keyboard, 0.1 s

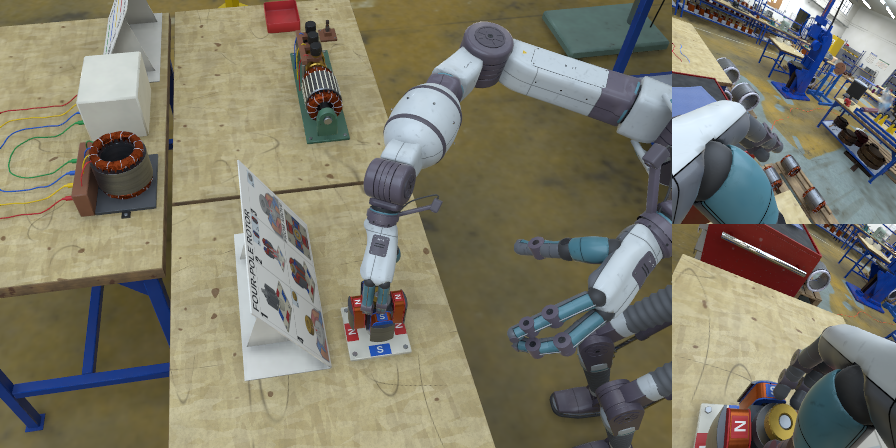R 92 1110 754, 0 100 2, -30 2 -95, 45, tips 21 25 153, 34 90 155, 9 90 154. L 250 689 473, -83 52 19, 21 -3 98, 119, tips 21 14 152, 30 -130 154, 6 -130 154. Base. Camera 1267, 0 76 65, 100 0 0

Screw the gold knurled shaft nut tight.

R> f1 q8
